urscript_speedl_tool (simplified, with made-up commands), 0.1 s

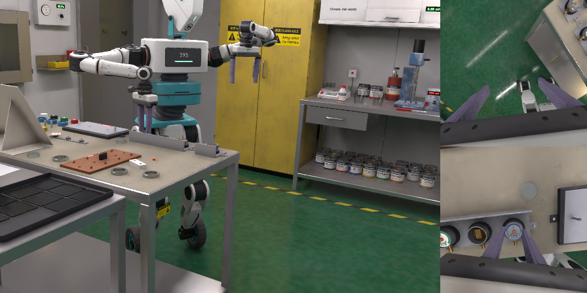R -324 460 1994, 0 100 1, -72 0 70, 43. L 130 239 2217, 0 100 0, -86 0 -51, 128. Base. Camera 512, 1 25 97, 100 -5 0

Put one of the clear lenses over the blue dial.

right: speedl(in_tool([0.000, 0.000, 0.000, 0.00, 0.00, 0.00]), a=5)
right: rq_move(150)
left: speedl(in_tool([0.000, 0.000, 0.000, 0.00, 0.00, 0.00]), a=5)
left: rq_move(0)
set_base([0.000, 0.000, 0.00])
